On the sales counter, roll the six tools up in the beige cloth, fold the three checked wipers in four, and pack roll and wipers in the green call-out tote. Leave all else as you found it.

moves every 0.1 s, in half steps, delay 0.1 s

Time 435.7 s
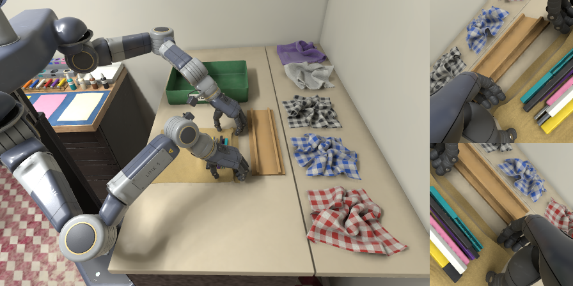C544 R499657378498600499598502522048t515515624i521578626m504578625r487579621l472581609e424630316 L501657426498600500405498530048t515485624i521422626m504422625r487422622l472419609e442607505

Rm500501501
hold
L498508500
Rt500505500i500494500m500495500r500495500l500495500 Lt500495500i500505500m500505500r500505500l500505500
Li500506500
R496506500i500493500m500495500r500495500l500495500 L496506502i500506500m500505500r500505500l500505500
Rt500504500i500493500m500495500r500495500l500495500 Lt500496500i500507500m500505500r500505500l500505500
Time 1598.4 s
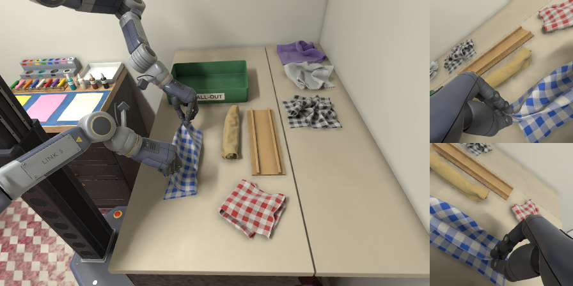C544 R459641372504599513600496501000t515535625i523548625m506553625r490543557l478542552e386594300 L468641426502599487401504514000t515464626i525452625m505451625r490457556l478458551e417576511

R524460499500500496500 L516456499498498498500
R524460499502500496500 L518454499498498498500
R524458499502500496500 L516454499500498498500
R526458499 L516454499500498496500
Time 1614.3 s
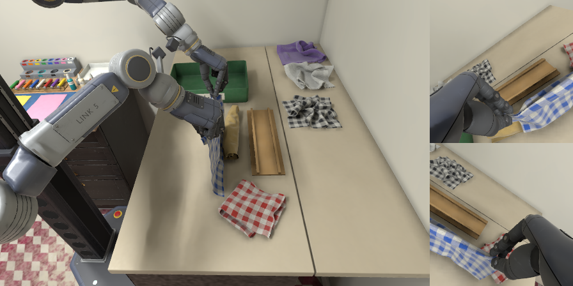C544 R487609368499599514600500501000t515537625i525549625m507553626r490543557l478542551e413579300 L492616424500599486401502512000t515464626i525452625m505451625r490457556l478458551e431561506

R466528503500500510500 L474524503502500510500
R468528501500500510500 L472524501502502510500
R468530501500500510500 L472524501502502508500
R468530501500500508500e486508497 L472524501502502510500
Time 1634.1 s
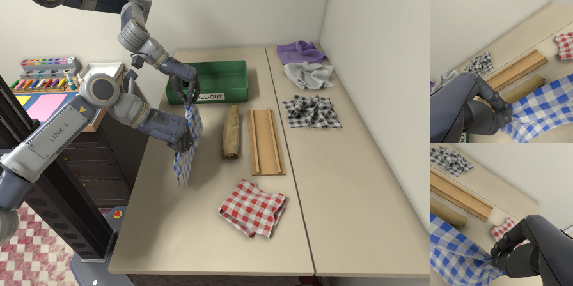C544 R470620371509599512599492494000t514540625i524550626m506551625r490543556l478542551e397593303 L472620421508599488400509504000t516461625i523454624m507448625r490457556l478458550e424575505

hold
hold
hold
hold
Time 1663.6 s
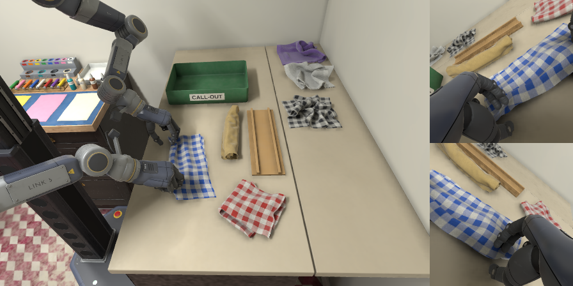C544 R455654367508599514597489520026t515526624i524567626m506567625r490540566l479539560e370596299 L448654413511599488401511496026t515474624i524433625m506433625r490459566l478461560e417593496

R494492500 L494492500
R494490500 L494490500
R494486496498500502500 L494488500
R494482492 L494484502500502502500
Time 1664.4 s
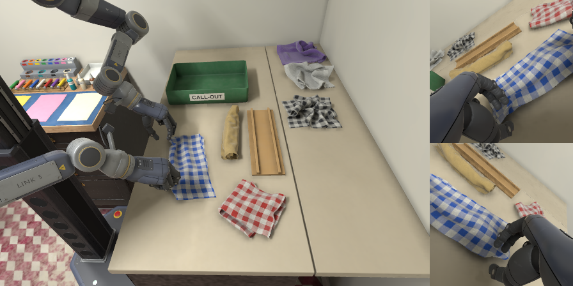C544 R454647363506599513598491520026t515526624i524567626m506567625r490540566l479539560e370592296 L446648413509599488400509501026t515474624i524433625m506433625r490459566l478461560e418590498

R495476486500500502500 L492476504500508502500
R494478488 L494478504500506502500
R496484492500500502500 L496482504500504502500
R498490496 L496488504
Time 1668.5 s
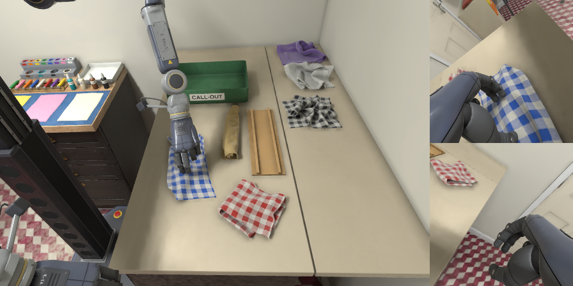C544 R438632292511599513599490494026t515526624i524567626m506567625r490540566l479539560e360523280 L467652387503600501484499599058t515490624i524417625m506417625r490459566l478461560e452538457

hold
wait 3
R500498504
hold
R498498504
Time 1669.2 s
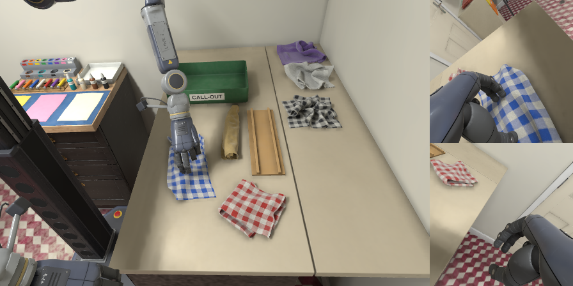C544 R439632292511599513599490494026t515526624i524567626m506567625r490540566l479539560e360523280 L467652387503600501484499599058t515490624i524417625m506417625r490459566l478461560e452538457

hold
L498500502
L498502502
L498506502498500500500
L500508504
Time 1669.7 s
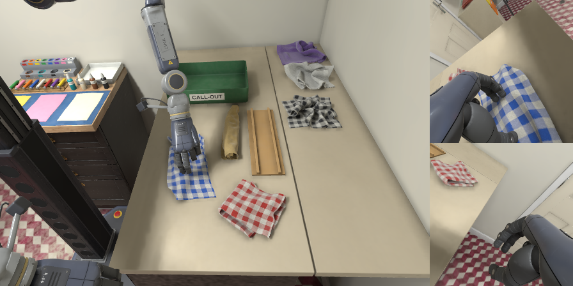C544 R438632292511599513599490494026t515526624i524567626m506567625r490540566l479539560e360524280 L467652387503600501484500599058t515490624i524417625m506417625r490459566l478461560e452538457

L500508504
L498508504500498502500
L498510502
L500510502498500500500
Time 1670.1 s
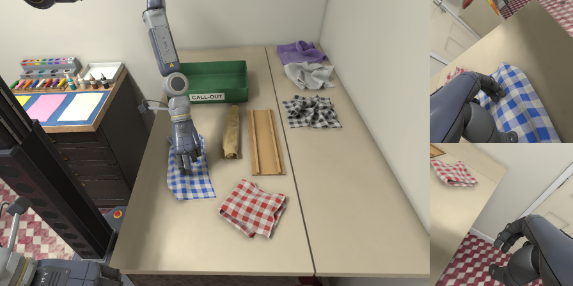C544 R439632292511599513599490494026t515526624i524567626m506567625r490540566l479539560e360524280 L467655387502600500483500599058t515490624i524417625m506417625r490459566l478461560e453541458

L500508504498500500500
L500506504
hold
L498500502
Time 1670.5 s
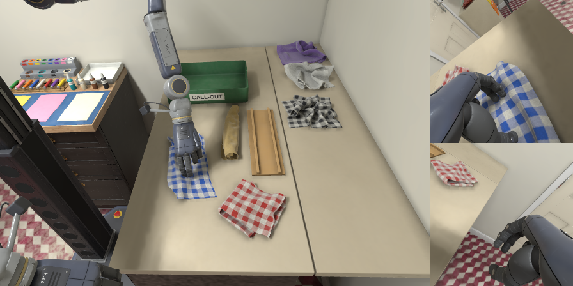C544 R438632292511599513599490494026t515526624i524567626m506567625r490540566l479539560e360524280 L467657387502600500483501599058t515490624i524417625m506417625r490459566l478461560e453543458

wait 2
L498500502
L498502502
L498504502
L498506502
L498506502
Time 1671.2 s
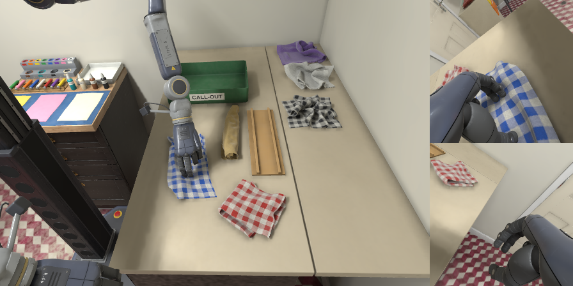C544 R438632292511599513599490494026t515526624i524567626m506567625r490540566l479539560e360524280 L467657387502600499483501599058t515490624i524417625m506417625r490459566l478461560e453544458

hold
hold
L498506504
hold
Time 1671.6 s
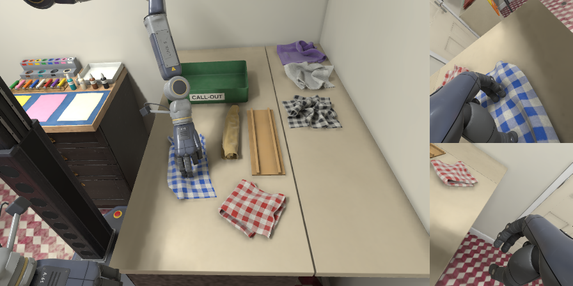C544 R438632292511599513599490494026t515526624i524567626m506567625r490540566l479539560e360524280 L467657387502600499483502599058t515490624i524417625m506417625r490459566l478461560e452545459

hold
Lm500499501
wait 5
L496506504500500500500m500498500
hold
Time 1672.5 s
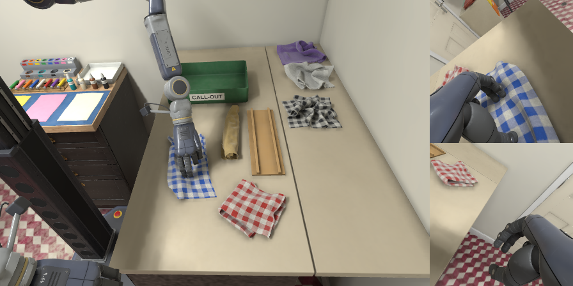C544 R438632292511599513599490494026t515526624i524567626m506567625r490540566l479539560e360524280 L467657387502600499483502599058t515490624i524417625m506417625r490459566l478461560e452545459

Li500499501m500498501
L498504504500500500500
hold
hold
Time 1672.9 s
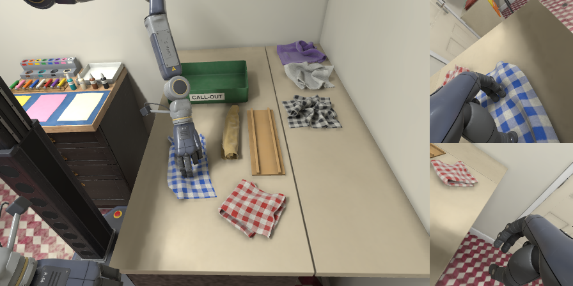C544 R438632292511599513599490494026t515526624i524567626m506567625r490540566l479539560e360524280 L467657387502600497483503599058t515490624i524417626m506416626r490459566l478461560e452546460

L498506502500502500500
Lm500499500
Lt500500501
Li501499500
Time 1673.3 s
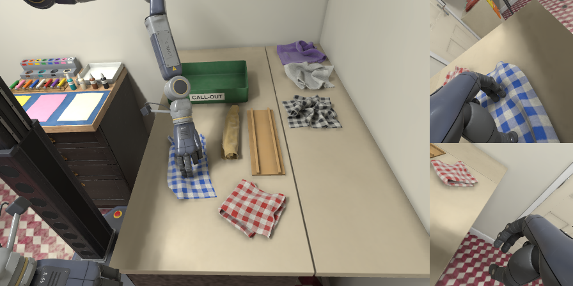C544 R438632292511599513599490494026t515526624i524567626m506567625r490540566l479539560e360524280 L467657387502600497484504599058t515490624i524417626m506416626r490459566l478461560e452546461

Li501499499
hold
Lt500498499i500499499m500502499r500500499
Lt500491499i499503500m500505499r500500498l501500498
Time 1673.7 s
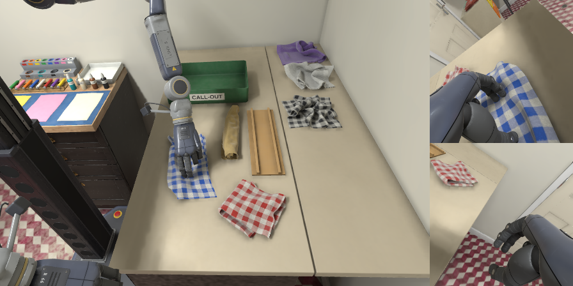C544 R438632292511599513599490494026t515526624i524567626m506567625r490540566l479539560e360524280 L467657387502600497484503599059t515490625i524416625m506416626r490459566l478461560e452546460

Lt501485499i499506500m500508499r500500497
Lt501488499r500500497l501500497
Lt501493500i500505500m500505500r500500497
L496504504498500500500i500505500m500504500r500500497l500500498
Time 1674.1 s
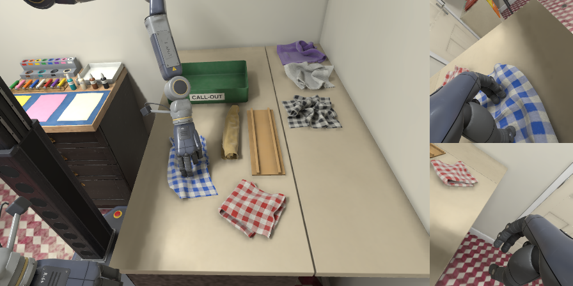C544 R438632292511599513599490494026t515526624i524567626m506567625r490540566l479539560e360524280 L467657387502600497484503599044t515480624i523420625m506423625r490459564l479461558e452546460

Lt500501500i500504500r500500497l500500498
L498506504
Li500502500m500501500r499499499l500499499
Lr499499501l500500501
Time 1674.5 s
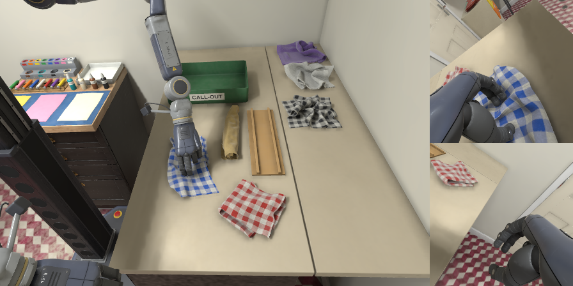C544 R438632292511599513599490494026t515526624i524567626m506567625r490540566l479539560e360524280 L467657387502600496484504599039t515479624i523423625m506426625r491460560l479460555e452547461

Lr500500502
Lt500502500l500501502
Lt500502501r500500502
Lr500500502l500500502
hold
Lt500497500i500503500m500502500
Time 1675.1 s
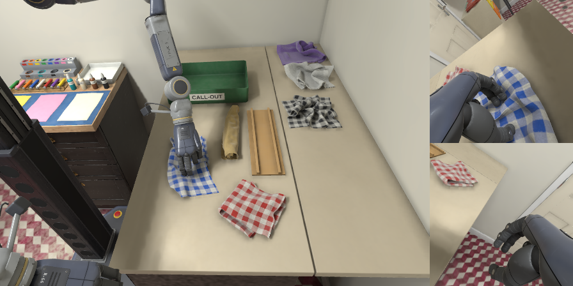C544 R438632292511599513599490494026t515526624i524567626m506567625r490540566l479539560e360524280 L467657387502600496484504599039t515479624i523424625m506427625r490459564l478461558e452547461

Lt501491499i500506500m500505500r500500499l501500499
Lt501485497i500509499m500508499r500500497l501499498
Lt501485496i499509498m500508498
Lt501488497i499509498m500507498r500500497l501500498
Lt500493498i499507499m500506499r500500497l500500498
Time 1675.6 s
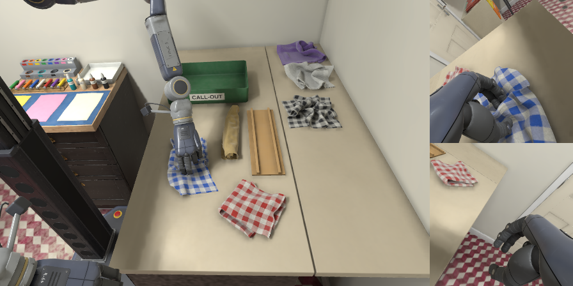C544 R438632292511599513599490494026t515526624i524567626m506567625r490540566l479539560e360524280 L467658387502600496484504599019t516466622i523431624m506434624r490459562l479460556e452547461

Ll500500498
L496504504t500496500i500504500m500503500r500499497l500500498
L496506504t501496500i500505500m500503500l500499498
L498506504500500500500t501495499m500504499l500499498
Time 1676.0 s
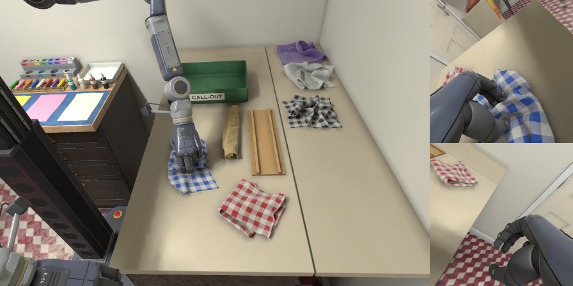C544 R438632292511599513599490494026t515526624i524567626m506567625r490540566l479539560e360524280 L467658387502600496484504599009t516461621i523436624m506439623r490459558l479460553e452547462

Lt501494498i500506499m500505499r499499498l500499498
Lt501493498i500506499
L496506506m499505499r499499499l500499499
Li499506499r500499499
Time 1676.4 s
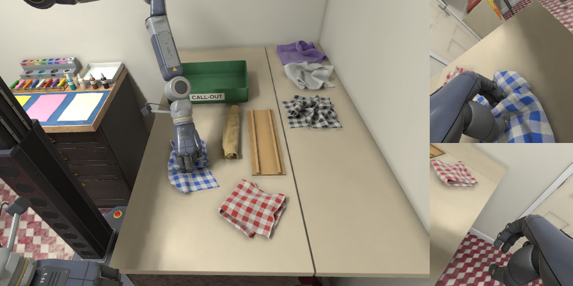C544 R438632292511599513599490494026t515526624i524567626m506567625r490540566l479539560e360524280 L467658387502600495484505599006t515460621i523437624m507440624r490458556l478459551e452547462

Lt501494499i499506499m499505499
hold
L498508506t501493498m500505498
Lt501492498i500506499m500506498
L498506506
hold
Lt501491497i499507498m500507498
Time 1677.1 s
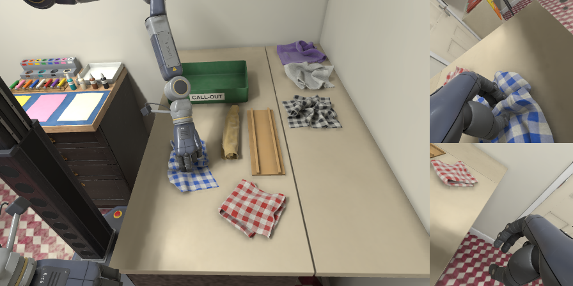C544 R438632292511599513599490494026t515526624i524567626m506567625r490540566l479539560e360524280 L467657387502600495484505599002t516458622i523441625m506442624r490457556l478458551e452547462

hold
hold
Li499507498m500508497
hold
hold
Lt501490497i499508498
Lt501490496
L496506506
Lt500489496m499508496
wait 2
L498502504
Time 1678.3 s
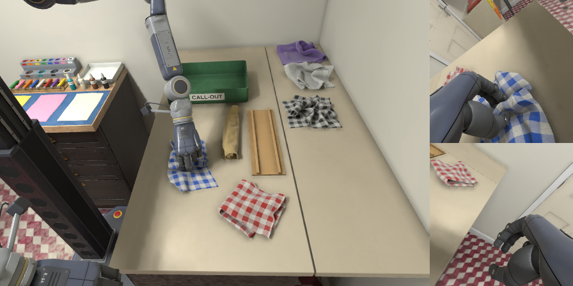C544 R438632292511599513599490494026t515526624i524567626m506567625r490540566l479539560e360524280 L467657387502600495484505599001t516459622i524442625m507443625r490457556l478458551e452547462

L498504504
L496504504
L496500504
L498496504
L498492502
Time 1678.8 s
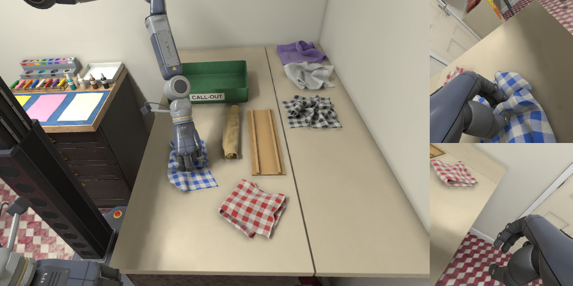C544 R438632292511599513599490494026t515526624i524567626m506567625r490540566l479539560e360524280 L467657387502600496484505599001t516459623i524442625m507443625r490457556l478458551e452547462

L498490502t501488496m499508497
L496488502502500498500
L498488502i498507497
L498488502t501487495
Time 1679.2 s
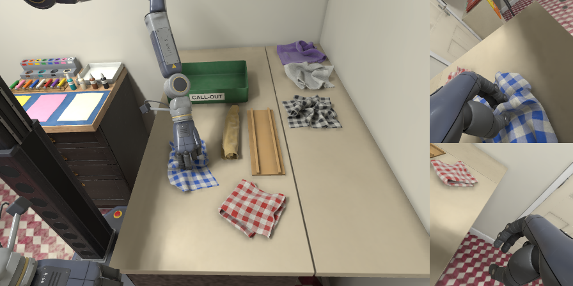C544 R439632292511599513599490494026t515526624i524567626m506567625r490540566l479539560e360523280 L467655387503600497484504599000t516459623i524443625m506444625r490457555l478458551e452544462

L498486502m499508496
L498484502
L498482502i499507498
L498478502502502500500
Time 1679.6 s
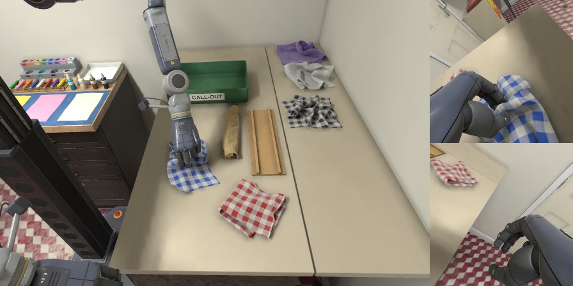C544 R438632292511599513599490494026t515526624i524567626m506567625r490540566l479539560e360523280 L467652387503600497484503599000t515459623i523443625m506444625r490457555l478458551e452541461

L498474502
L498472502
L496470502
L496468502500502502500
